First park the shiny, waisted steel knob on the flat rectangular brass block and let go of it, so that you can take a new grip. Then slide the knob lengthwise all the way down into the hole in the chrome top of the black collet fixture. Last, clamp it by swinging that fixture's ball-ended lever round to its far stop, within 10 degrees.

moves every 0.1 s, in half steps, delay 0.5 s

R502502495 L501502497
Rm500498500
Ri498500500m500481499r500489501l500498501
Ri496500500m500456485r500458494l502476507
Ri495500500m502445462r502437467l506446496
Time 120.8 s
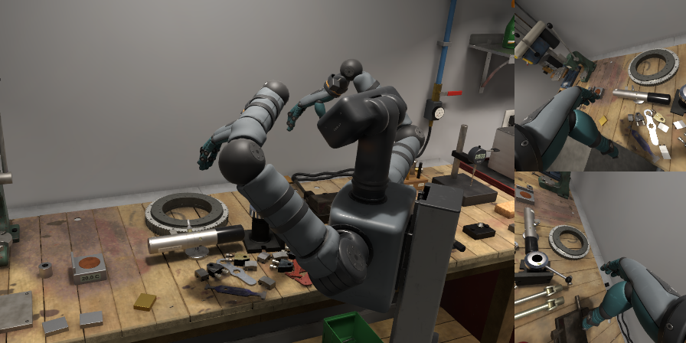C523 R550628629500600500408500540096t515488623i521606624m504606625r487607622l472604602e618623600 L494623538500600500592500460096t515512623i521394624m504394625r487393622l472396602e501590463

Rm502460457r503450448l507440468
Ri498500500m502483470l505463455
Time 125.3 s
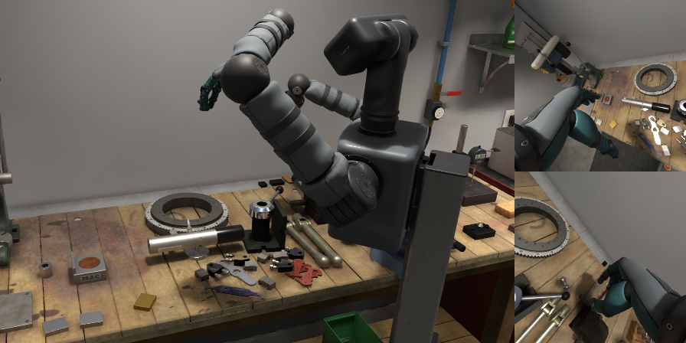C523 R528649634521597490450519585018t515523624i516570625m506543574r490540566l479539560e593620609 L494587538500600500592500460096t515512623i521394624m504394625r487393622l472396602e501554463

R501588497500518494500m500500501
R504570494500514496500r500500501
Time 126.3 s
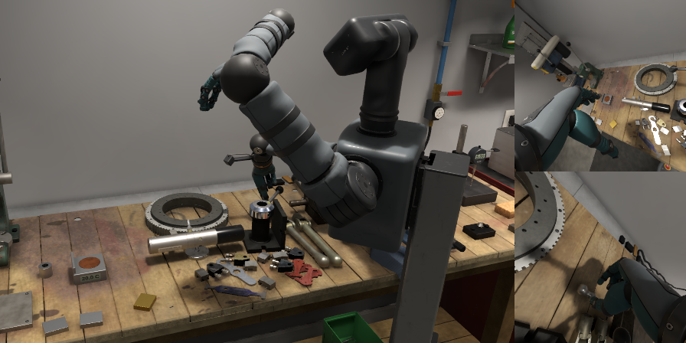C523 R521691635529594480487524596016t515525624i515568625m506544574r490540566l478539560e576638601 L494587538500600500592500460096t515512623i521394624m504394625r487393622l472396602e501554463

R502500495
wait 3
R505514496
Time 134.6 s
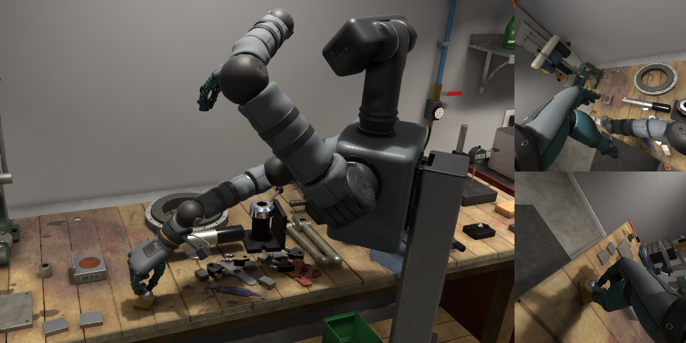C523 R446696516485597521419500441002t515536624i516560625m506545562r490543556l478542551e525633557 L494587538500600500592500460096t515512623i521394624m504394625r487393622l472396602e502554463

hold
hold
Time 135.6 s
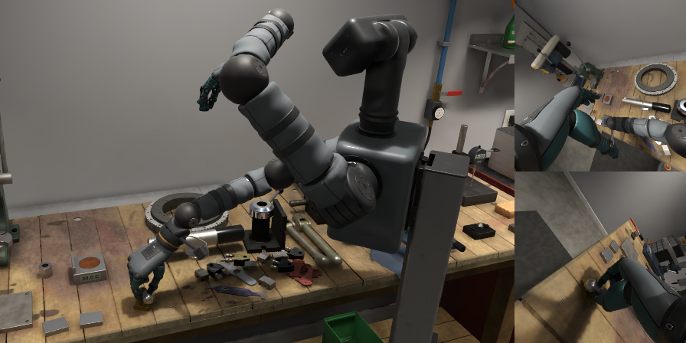C523 R445699517488598515419499441002t515535624i516560625m506545562r490543556l478542551e526635556 L494587538500600500592500460096t515512623i521394624m504394625r487393622l472396602e502554463

hold
Rm500498508r500498507l501498506
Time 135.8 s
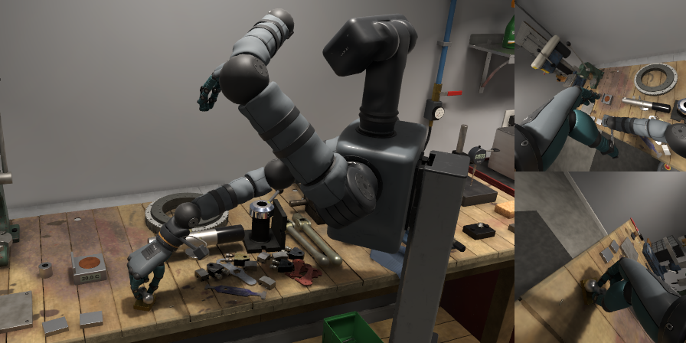C523 R445699517488598515419499441005t515533624i516561625m506545562r490543556l478542551e526635556 L494587538500600500592500460096t515512623i521394624m504394625r487393622l472396602e502554463

Rm500498505r500500504l500499503
Rm500498504r500500504l500500503
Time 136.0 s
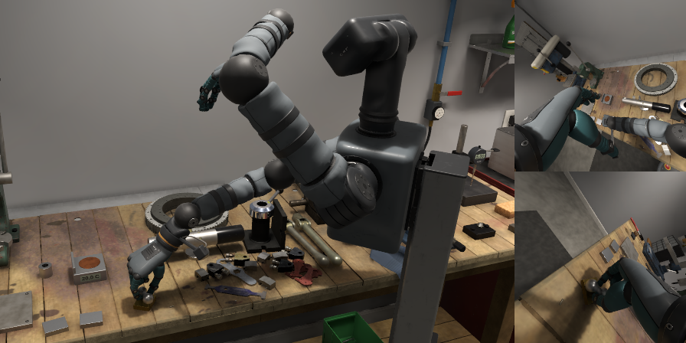C523 R445699517488598515419499441006t515533624i516563625m506545562r490543556l478542551e526635556 L494587538500600500592500460096t515512623i521394624m504394625r487393622l472396602e502554463

Rm500500502l500500502
R504492500503500501500t500494500i500505500m500500502r500500502
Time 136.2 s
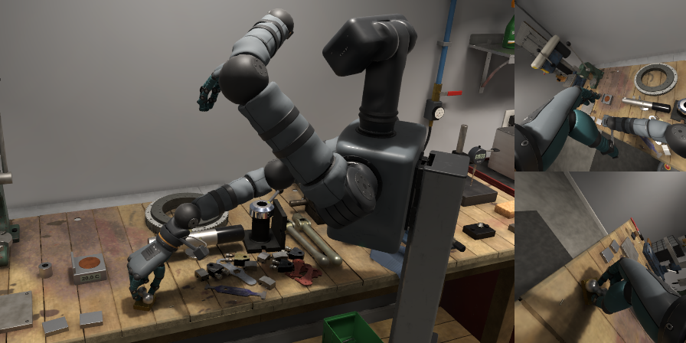C523 R445699517488598515419499441014t515527624i515568625m506544565r490542559l478541553e526635556 L494587538500600500592500460096t515512623i521394624m504394625r487393622l472396602e502554463

R506480498509500507500
R511474489519498512500i500504500m500501502r500499501l501500501
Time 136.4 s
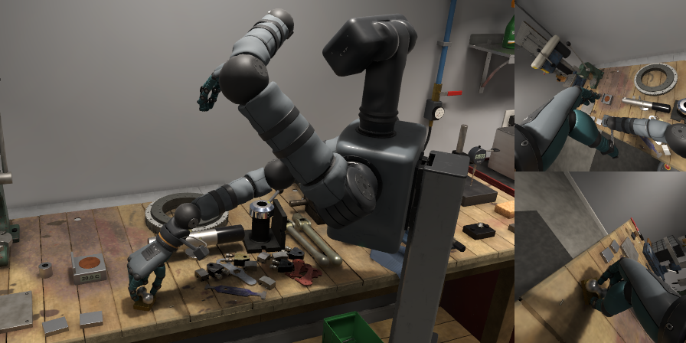C523 R445699517488598515419499441016t514525624i515569625m507542570r490541562l478540556e526635556 L494587538500600500592500460096t515512623i521394624m504394625r487393622l472396602e502554463

R518474480525500516500m500502502r500499501
R523478470527500520500
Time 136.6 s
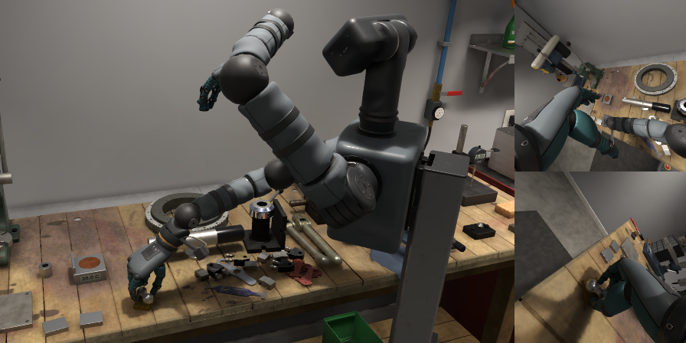C523 R445699517488598515419499441016t514524624i515570625m507542571r490541564l478540557e526635556 L494587538500600500592500460096t515512623i521394624m504394625r487393622l472396602e502554463

R528486462529500519500l500499501
R526494462526500518500
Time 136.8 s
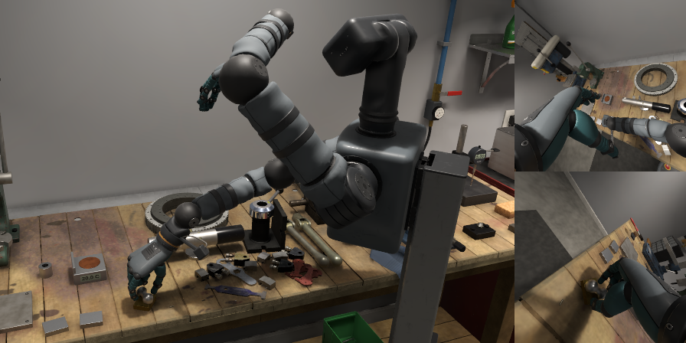C523 R445697517486597518419499441022t514520624i515573625m507542572r490541565l478540558e526634557 L494587538500600500592500460096t515512623i521394624m504394625r487393622l472396602e502554463

R520496473518500514500
R512498487509500507500e503512486
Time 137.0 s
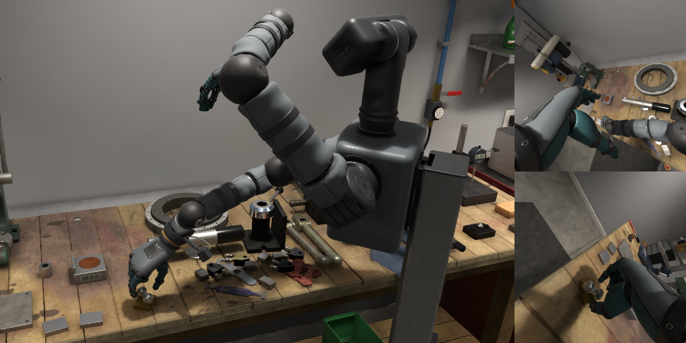C523 R447694515480594527419500441025t514519624i515575625m507543573r490540565l479540559e526633558 L494587538500600500592500460096t515512623i521394624m504394625r487393622l472396602e502554463

R507500495503500503500e502506493
Re500500500
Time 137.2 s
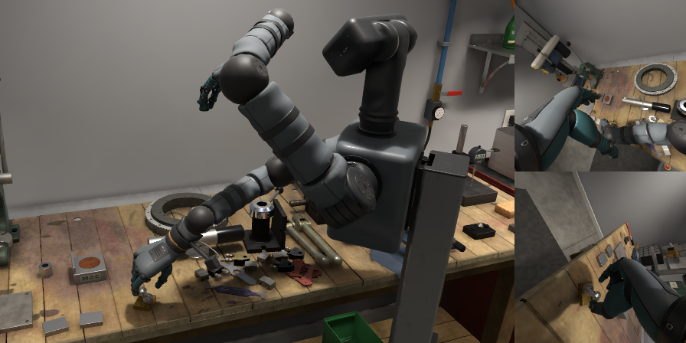C523 R449692513474590535419500441025t514519624i515575625m507544574r490540566l479540559e526634558 L494587538500600500592500460096t515512623i521394624m504394625r487393622l472396602e502554463

hold
hold
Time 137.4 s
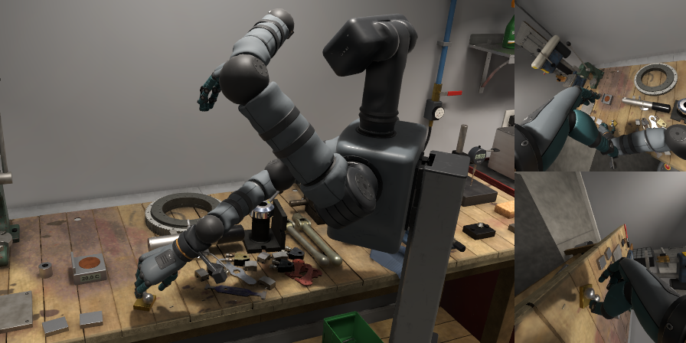C523 R451691508468584544419500441026t514519624i515575625m507544574r490540566l479539560e526635554 L494587538500600500592500460096t515512623i521394624m504394625r487393622l472396602e502554463

R499512509500496500500
R494522517500492500500
